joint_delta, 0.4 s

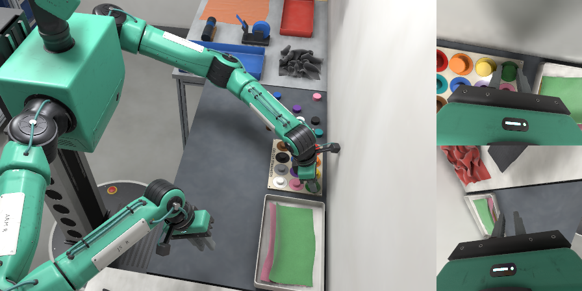R joints 71 75 -74 130 64 -77 -34, 511 -339 152, 43 1 -91, -91 -1 -43, 20. L joints 70 4 -74 54 50 -76 49, 790 1 26, 34 0 -94, 0 -100 0, 31. Torso joints 606. Base. Camera 637 -817 1092, -13 65 -75, 98 19 0

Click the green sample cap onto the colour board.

R500498500498501499499500 L495498498493498507498494 B500500500
